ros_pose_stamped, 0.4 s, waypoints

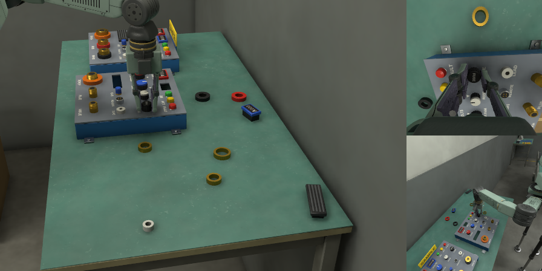R 662 45 71, 0 0 -100, -93 37 0, 25. Base. Camera 220 -1000 664, 43 74 -52, 87 -50 1
pose: {position: {x: 0.6617, y: 0.0453, z: 0.0707}, orientation: {x: 0.563, y: -0.827, z: 0.001, w: 0.000}}
gripper: {position: 0.0248}
base: {forward: 0.0000, left: 0.0000, turn_left: 0.000}

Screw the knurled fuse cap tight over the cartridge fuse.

pose: {position: {x: 0.6619, y: 0.0455, z: 0.0706}, orientation: {x: 0.206, y: -0.979, z: 0.001, w: 0.000}}
gripper: {position: 0.0173}
